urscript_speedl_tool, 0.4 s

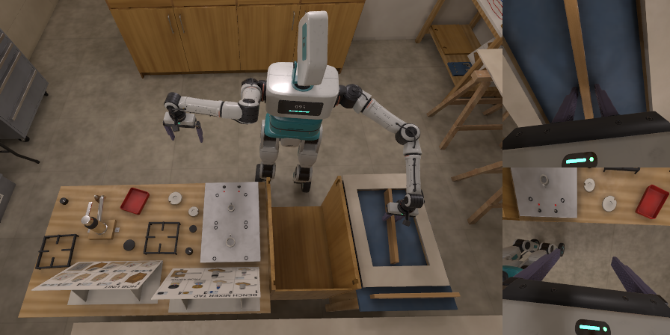R -326 1136 766, 0 100 0, -100 0 10, 128. L 693 1437 457, 0 100 0, -99 0 13, 42. Base. Camera 2258, -1 88 47, 100 2 0

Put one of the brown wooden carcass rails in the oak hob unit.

speedl(in_tool([0.000, 0.000, 0.000, 0.00, 0.00, 0.00]), a=5) # right
rq_move(0) # right
speedl(in_tool([-0.001, 0.000, 0.001, 0.00, 0.00, 0.00]), a=5) # left
rq_move(251) # left
set_base([0.000, 0.000, 0.000])
